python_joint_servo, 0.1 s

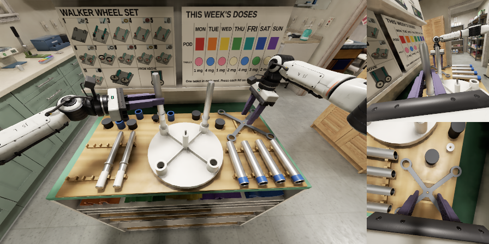R joints 88 35 -92 43 -82 86 -81, 616 -344 64, 0 12 -99, 100 -1 0, 60. L joints 58 53 -62 97 -39 33 -71, 562 64 223, 35 -93 -14, -94 -35 -1, 24. Torso joints 381. Base. Head -3 44. Camera 152 -4 494, 72 -3 -69, -5 -100 0
right.servo_j([1.542, 0.605, -1.610, 0.755, -1.424, 1.494, -1.419])
right.gripper.move(0.060)
left.servo_j([1.015, 0.919, -1.088, 1.688, -0.676, 0.568, -1.242])
left.gripper.move(0.024)
torso.move(0.381)
base.move(0.000, 0.000, 0.000)
head.move(-0.048, 0.766)

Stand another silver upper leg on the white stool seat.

left.servo_j([0.964, 0.903, -1.071, 1.666, -0.669, 0.573, -1.294])
left.gripper.move(0.000)
head.move(-0.050, 0.763)
